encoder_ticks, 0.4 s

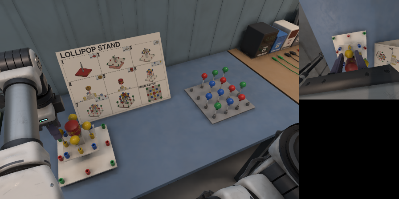R joints -74 100 83 87 82 98 -91, 721 286 185, -1 4 -100, 97 -23 -2, 35. Torso joints 614. Base. Camera 299 259 636, 56 -42 -72, -61 -79 -2
1201,3184,2997,3043,2983,3164,1016,35,614,0,0,2048

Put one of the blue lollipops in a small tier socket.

1209,3214,2950,3116,2937,3199,941,35,613,0,0,2048
